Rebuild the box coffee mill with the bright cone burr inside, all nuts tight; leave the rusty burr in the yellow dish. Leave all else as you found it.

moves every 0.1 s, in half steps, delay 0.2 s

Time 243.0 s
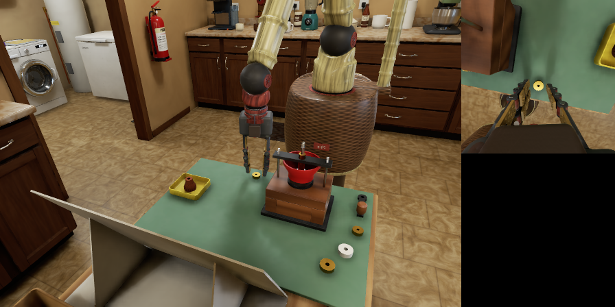C530 R515628443500600501402500518039e555476492

hold
hold
hold
hold
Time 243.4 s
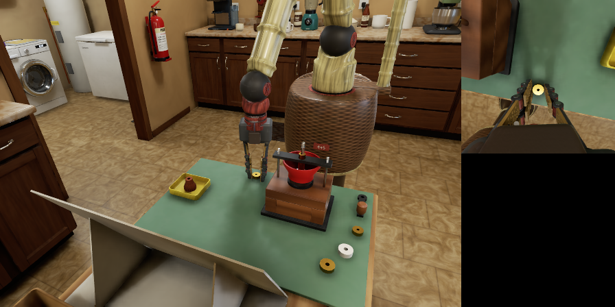C530 R515630444500600500402501518024e555477492

R500476500500502500500
R500452500500502500490
R502420496500504500500
R506404494500508500500
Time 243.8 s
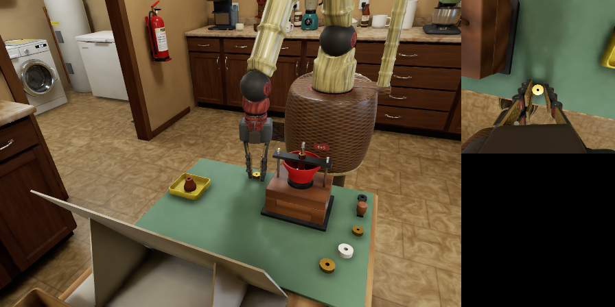C530 R515627443500600500402500518023e556474493

R508392484500508500500
R511394476502508500500
R515396462502508500500
R521402454500510498500
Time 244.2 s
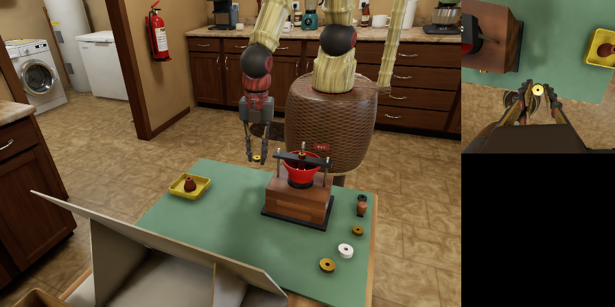C530 R516608441500600499403500523023e564464500

R525408443500510498500
R529418435500508498500
R530434427500508500500
R532454425500508500500
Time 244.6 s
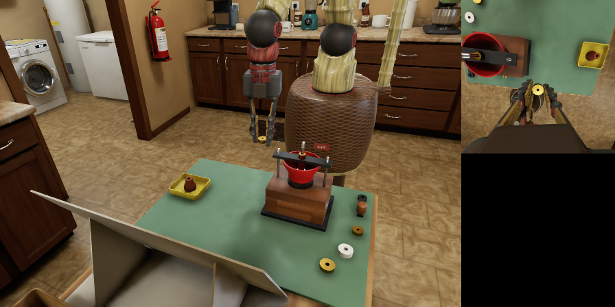C530 R520589431500600500404500529023e570460501

R529482435500506500500
R523506451498504500500
R511518476
R504516494498502498500
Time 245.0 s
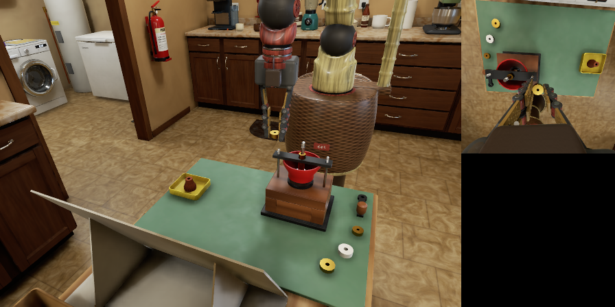C530 R527583415500600501406500534023e571462494

R500508504
hold
R500498502
hold
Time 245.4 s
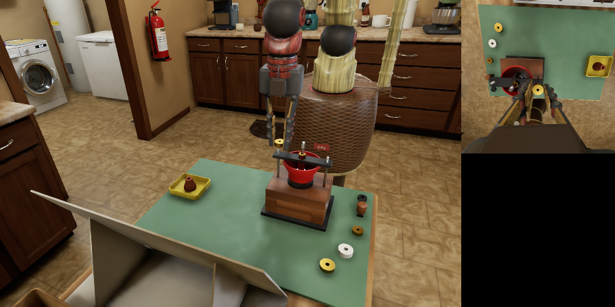C530 R527585414501600500406501535023e571463493

hold
hold
hold
R498498504
hold
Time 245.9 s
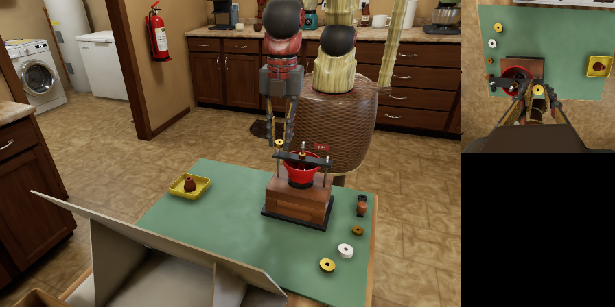C530 R527585414501600500406501535023e571463493

hold
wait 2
R502500504
R502504504
R500506504
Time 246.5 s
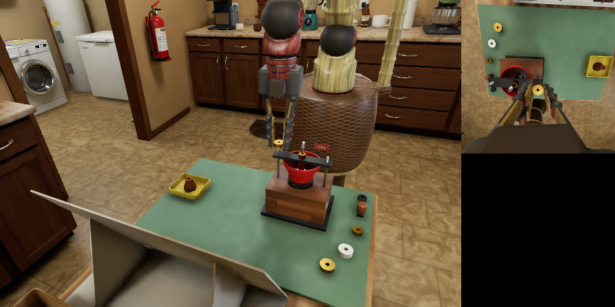C530 R527586414501600500406501535023e570463493

R500506502
R500508502
R500496502
hold
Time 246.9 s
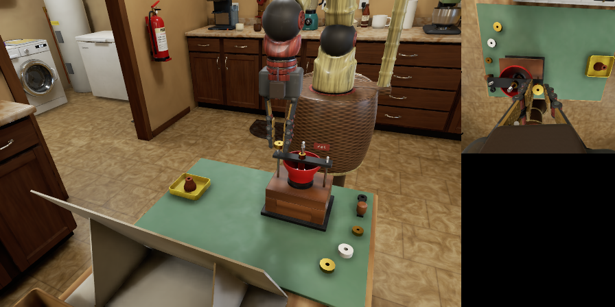C530 R527587414501600500406501535023e570463493

hold
hold
hold
hold
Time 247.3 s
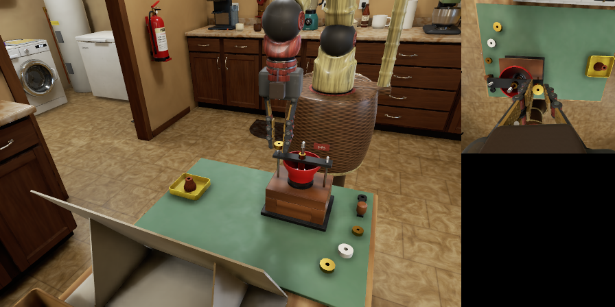C530 R527587414501600500406501535023e570463493

R500498502
hold
R498500500
hold
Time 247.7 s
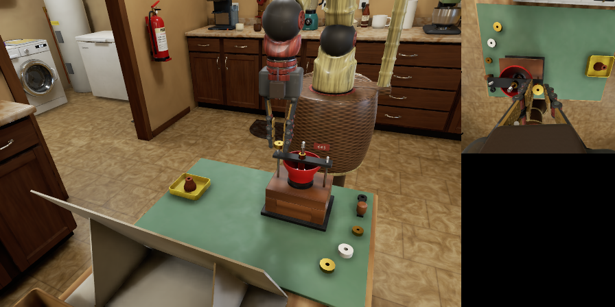C530 R527587414501600500406501535023e570463493

R502498502
hold
R504496504
R502496506
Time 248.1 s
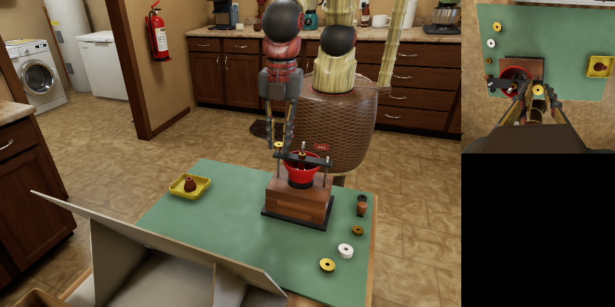C530 R527587414501600500406501535023e570463492

R500496506500500500500
hold
R498496506
R498498504
R498498502
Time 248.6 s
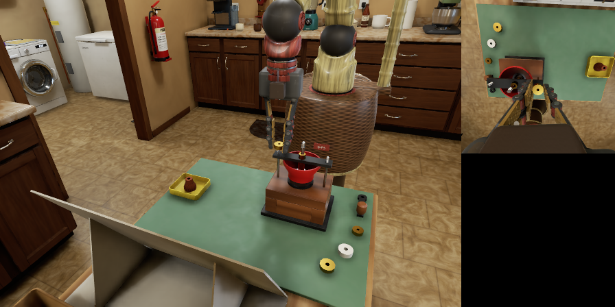C530 R527587414501600500406501535023e570463493

R500498502
hold
R502500504
R502504504
R500506504
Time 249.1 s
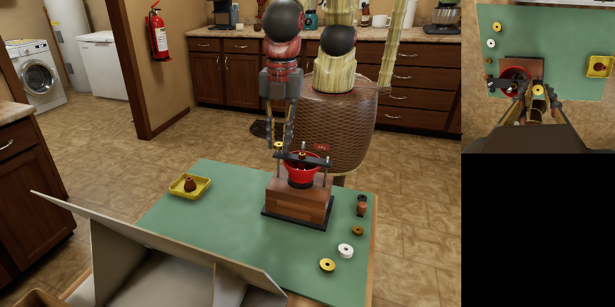C530 R527587414501600500406501535023e570463493

R500506504
R500506504
R500504504
hold
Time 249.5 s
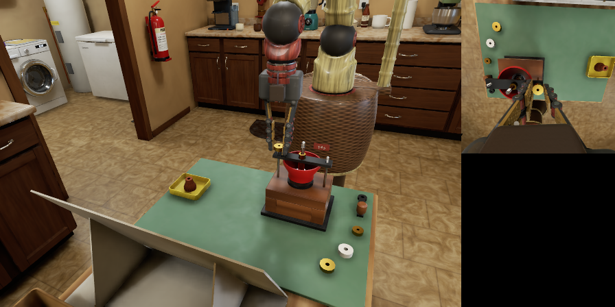C530 R527589414501600500406501535023e570464492

hold
R500498504500542500500
R502498504500586500500
R502498504500606500500
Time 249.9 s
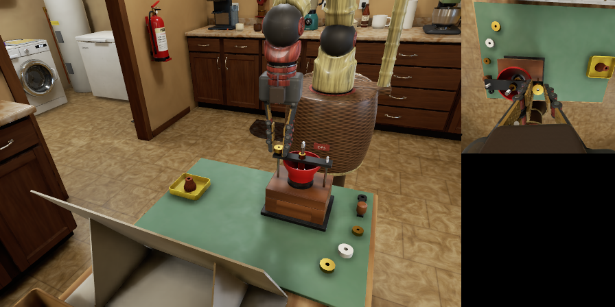C530 R527589414501600500407501537023e570464492

R500498504500608500500
R500498504500608500500
R500498504500608500500
R500498504500606500500
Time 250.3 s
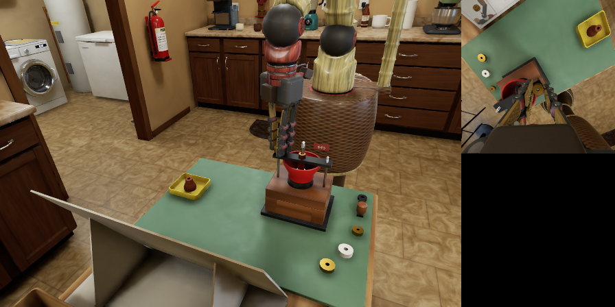C530 R527589414500600500457500590023e570464492

R500498502500606500500
R500498502500608500500
R500498502500608500500
R500498502500608500500
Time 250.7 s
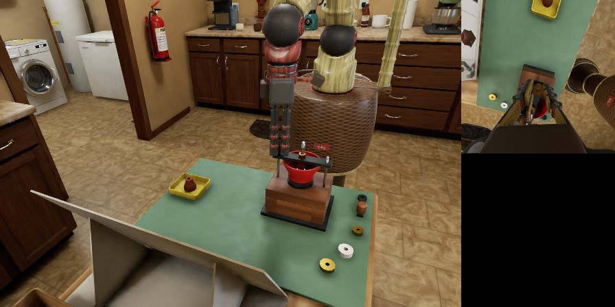C530 R527589414500600500531500595023e570464492

R500498502500608500500
R500498502500608500500
R500498502500604500500
R500498502500594500500
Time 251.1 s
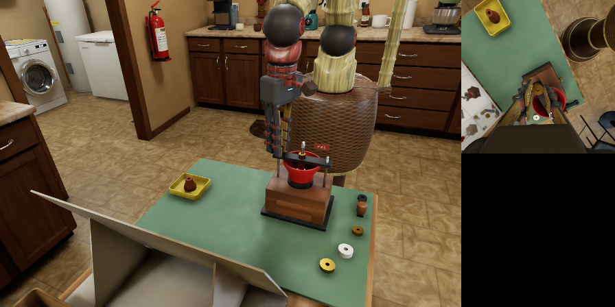C530 R527589414500600500593500538023e570464492

R498498504500582500511
R498498504500560500500
R498498504500538500500
R498498504500518500500
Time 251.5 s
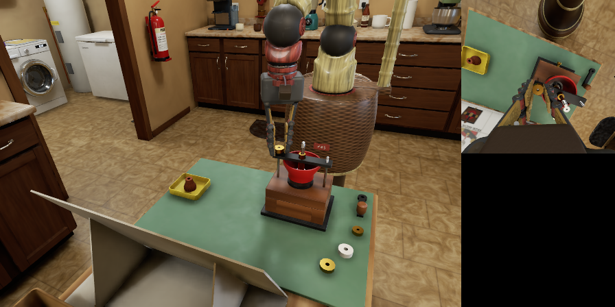C530 R527589414500600500599500484023e570464492

hold
R500498502500502500500
hold
hold
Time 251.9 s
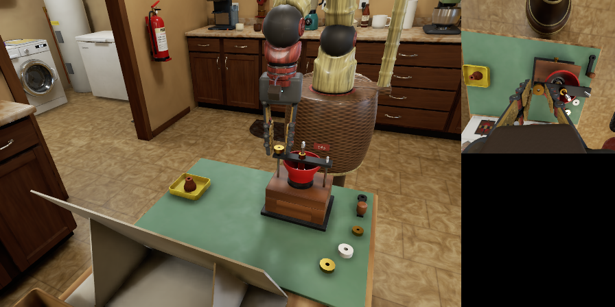C530 R527590414500600500596500472034e570464492

hold
R500496502500452500500
R500496502500406500500
R500496502500384500500
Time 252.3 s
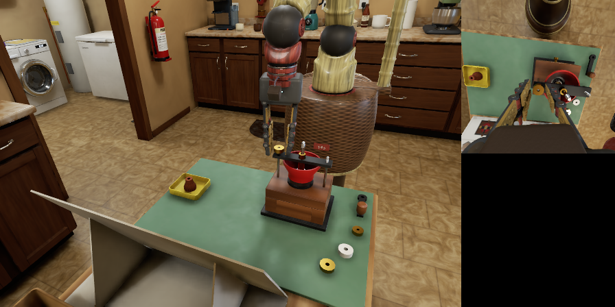C530 R527590414500600500597500474034e570464492

R500496504500384498500
R500496504500384498500
R500496502500382500500
R500496502500382500500
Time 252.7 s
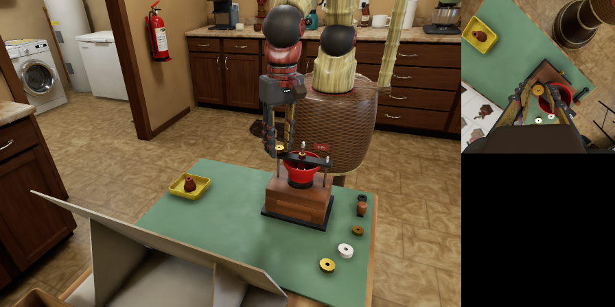C530 R527590414501600500579499561034e570464492

R502496502500382500500
R500496502500384500500
R500496502500384500500
R500496504500384498500
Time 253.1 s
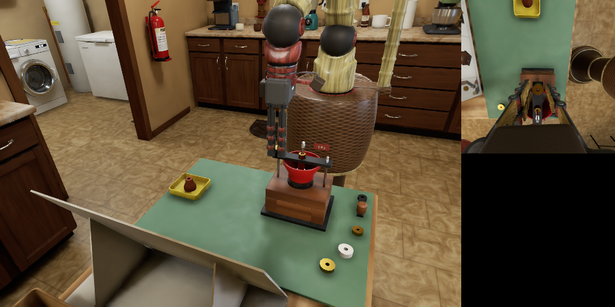C530 R527590414500600500507500600034e570464492

R500496504500382498500
R500496502500382500500
R500496502498384500500
R500496502500384500500
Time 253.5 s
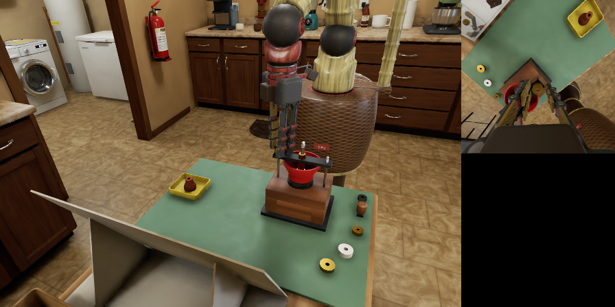C530 R527589414500600500431500572034e570464492

R500498504500382500500
R500498502500382500500
R500496502500384500500
R500496502500384500500
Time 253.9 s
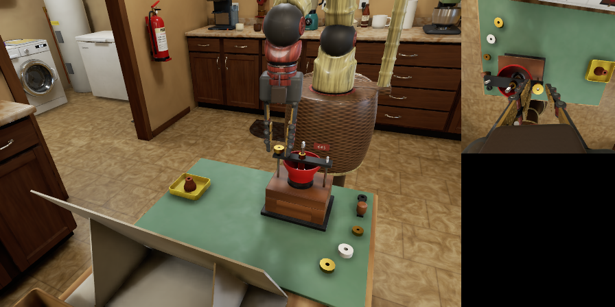C530 R527589414500600500400500507034e570464492

R500496502500382500500
R500496502500382500500
R500496502500384500500
R500496504500384498500
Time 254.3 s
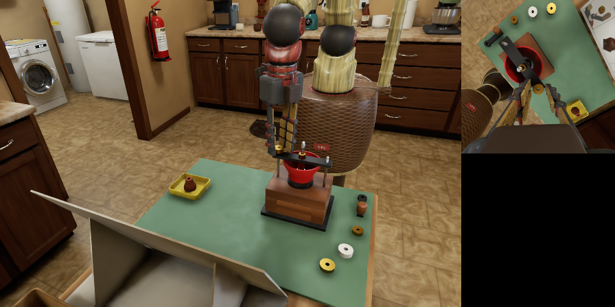C530 R527589414500600500428500431034e570464492

R500496504500382498500
R500496502498382500500
R500498502498386500500
R502496502500400500500
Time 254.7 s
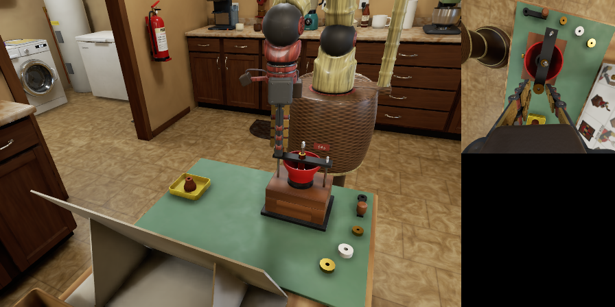C530 R527589414501600500503500400034e570464492

R500496502500416500486
R500496500500440500500
R500498502500462500500
R502498502500482500500
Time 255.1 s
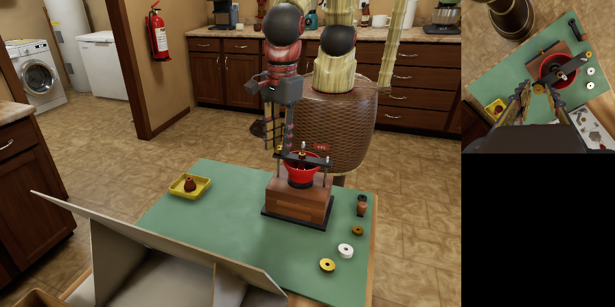C530 R527589414500600500565500424034e570464492

hold
hold
hold
R500496504500500500494
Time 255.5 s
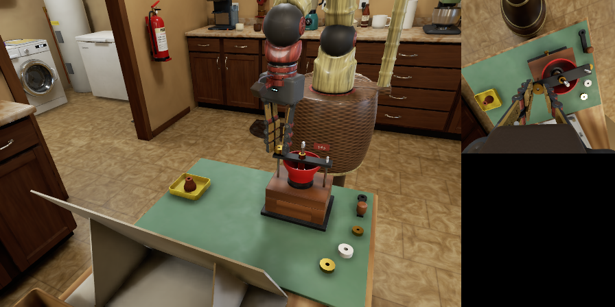C530 R527589414500600500574500432024e570464492

hold
hold
R500496504500546500500
R500496504500592500500
R500496504500616500500
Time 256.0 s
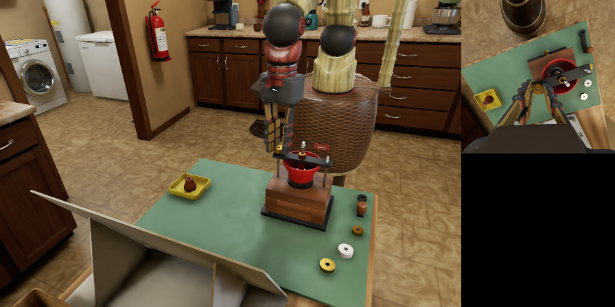C530 R527589414500600500558500419024e570464492

R500496504500618500500
R500496504500618500500
R500496504500616500500
R502496504500616500500
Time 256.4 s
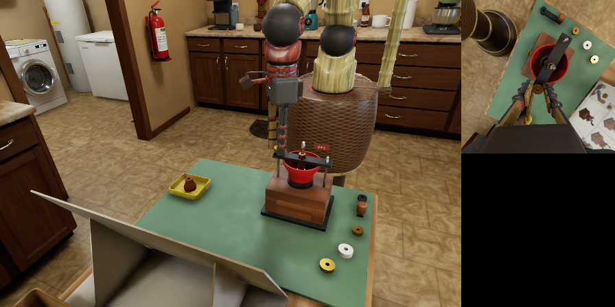C530 R527589414501600500489500401024e570464492

R502496502500618500500
R502496502500618500500
R502496502502618500500
R502496502502616500500
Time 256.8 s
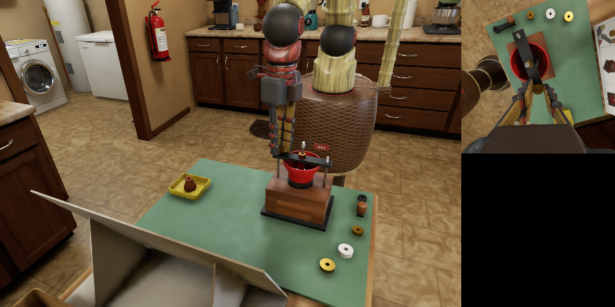C530 R527589414501600500419500441024e570464492

R502496502500616500500
R502496502500618500500
R502496502500618500500
R502496502500618500500
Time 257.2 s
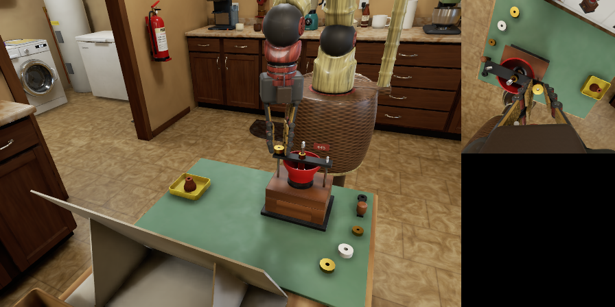C530 R527589414501600500402500521024e570464492

R502496502500616500500
R502496502500616500500
R502496502500618500500
R500496502500618500500
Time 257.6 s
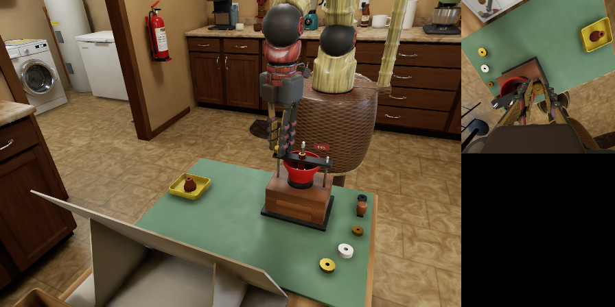C530 R527589414501600500459500591024e570464492

R500496502502616500500
R500496502502616500500
R500496502500618502500
R500496502500618502500
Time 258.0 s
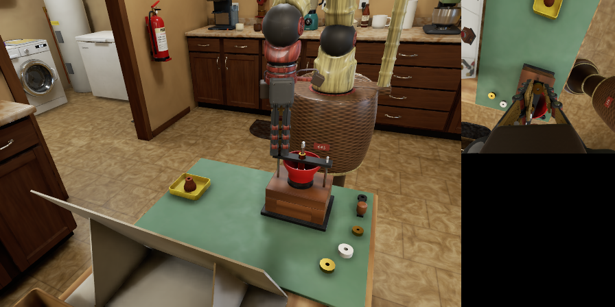C530 R527589414501600500530500595024e570464492

R500496502500616500500
R500496502500616500500
R500496502500614500500
R500496502500602500500
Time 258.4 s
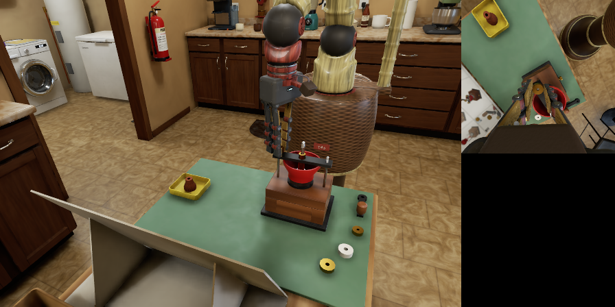C530 R527589414501600500591499541024e570464492

R500496502500586500510
R500496502500560500500
R500496502500538500500
R500496502500518500500
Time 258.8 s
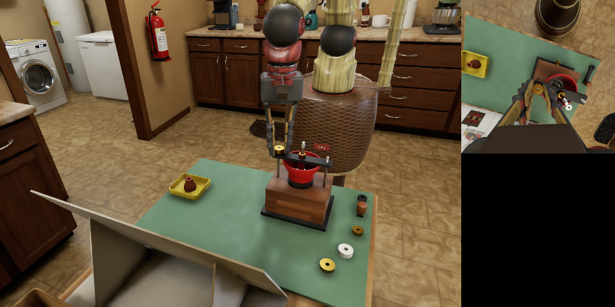C530 R527589414501600500598499478027e570464492

hold
hold
R500498504500500500500
hold
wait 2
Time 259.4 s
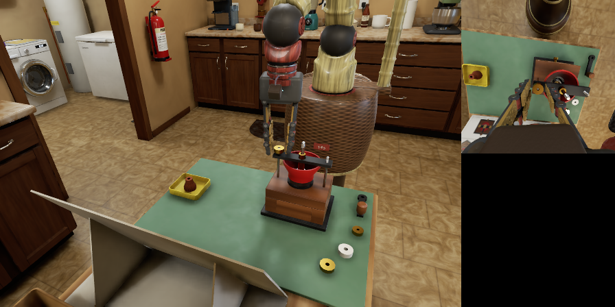C530 R527589414501600500596499473034e570464492

R500496502500454500500
R500496502500408500500
R500498502500384500500
R500498502500382500500
R500496502500382500500
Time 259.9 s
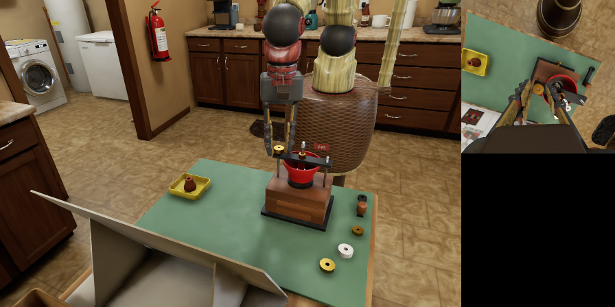C530 R527589414500600500597500525034e570464492

R500496502500384500500
R502496504500384498500
R502498504500384498500
R500496502498384500500
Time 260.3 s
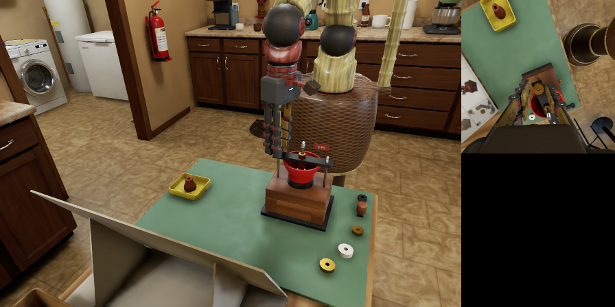C530 R527589414500600500556500583034e570464492

R498496502498384500500
R500496502500384500500
R500498502500382500500
R500498502500382500500
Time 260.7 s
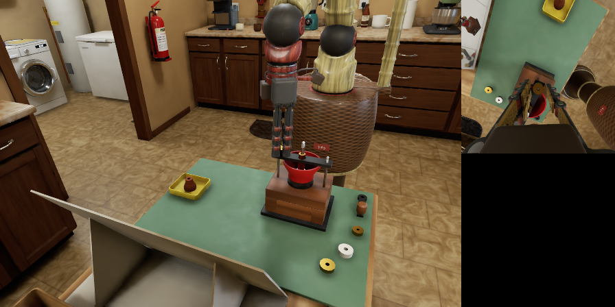C530 R527589414501600500476500597034e570464492

R500498504500384500500
R500496504500384500500
R500496502500384500500
R500496502500384500500
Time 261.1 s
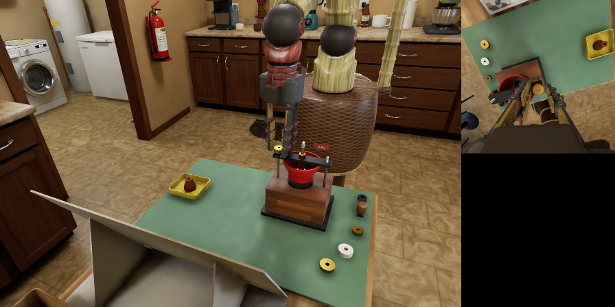C530 R527589414500600500412500547034e570464492

R500498502500382500500
R500498502500382500500
R500496502500384500500
R500496502500384500500
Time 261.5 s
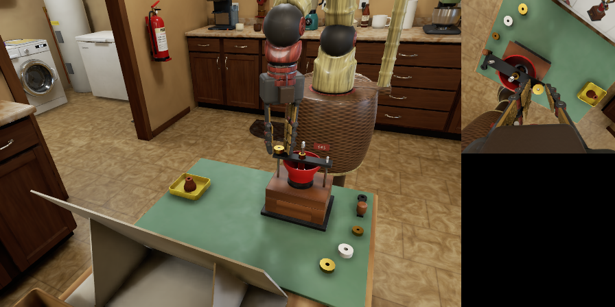C530 R527589414500600500406500466034e570464492

R500496502500384500500
R500498502500384498500
R500498502500384498500
R500496502498382500500
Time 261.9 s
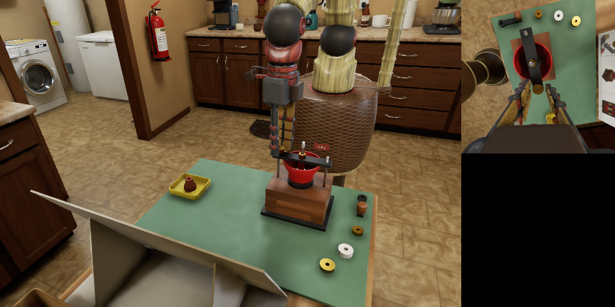C530 R527589414500600500471501404034e570464491

R500496502498386500500
R502496504500398500500
R500498504500416500486
R500496502500440500500
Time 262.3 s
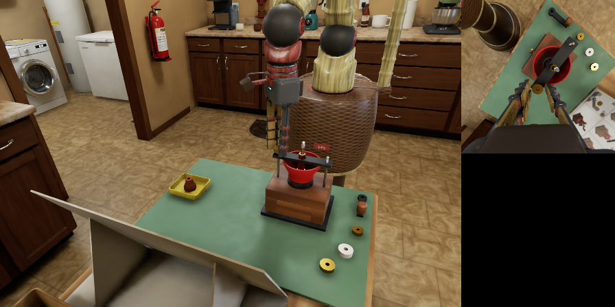C530 R527589414500600500541500409034e570464492

R500496502500462500500
R500496502500482500500
hold
hold
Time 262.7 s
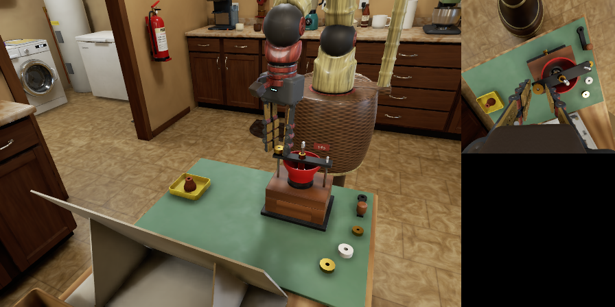C530 R527589414500600500573500431028e570464492

hold
R500498504498500500494
hold
hold
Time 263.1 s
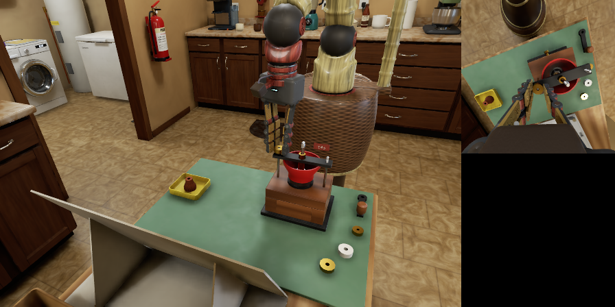C530 R527589414500600500573500432024e570464492

R500498502500546498500
R500498502500592498500
R500498504500616500500
R500498504500616500500
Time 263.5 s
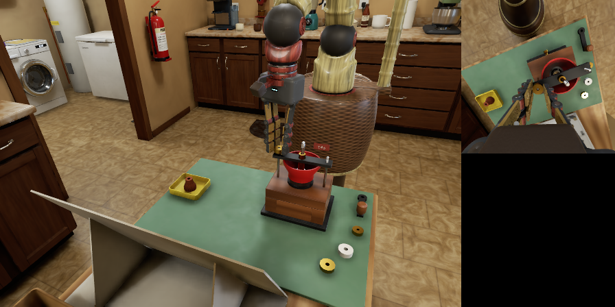C530 R527589414500600500549500413024e570464492

R500498504500616500500
R500498502500618500500
R500498502500618500500
R502498502500616500500
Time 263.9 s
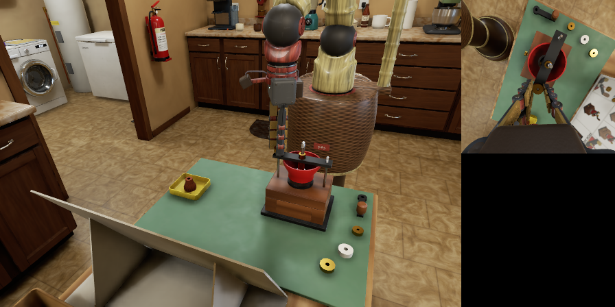C530 R527589414500600500478500402024e570464492

R502498502500616500500
R502498502500618500500
R502498502500618500500
R502498502500616500500
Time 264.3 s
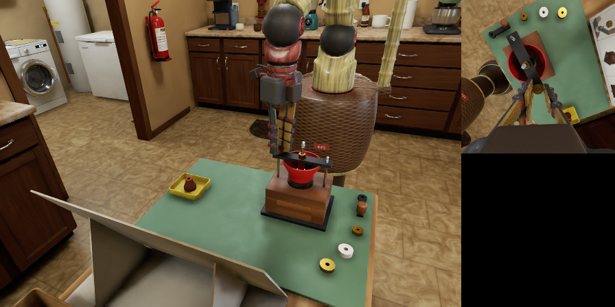C530 R527589414500600500413500451024e570464492

R502498502500616500500
R500498502500616500500
R500498502500618500500
R500498502500618500500
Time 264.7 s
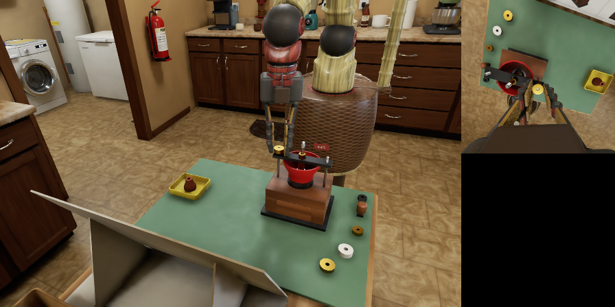C530 R527589414500600500405500531024e570464492

R500498502500616500500
R500498500500616500500
R500498500500618500500
R500498502500618500500
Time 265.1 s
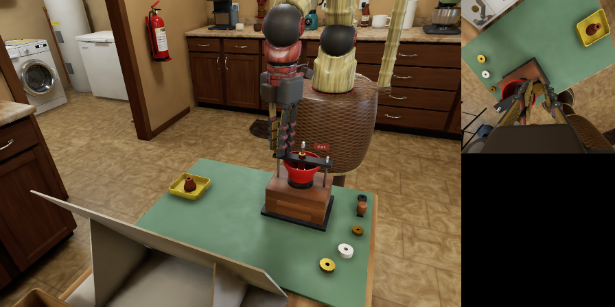C530 R527589414500600500469500595024e570464492

R500498502500616500500
R500498502500616500500
R500498502500616500500
R500498502502618500500
